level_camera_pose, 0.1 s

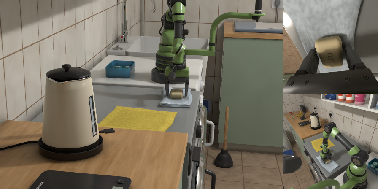R 151 548 1860, 0 100 0, -100 0 10, 66. Camera 578, 0 29 96, 100 -1 0
R538637715500600500400500510066

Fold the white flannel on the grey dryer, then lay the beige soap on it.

hold
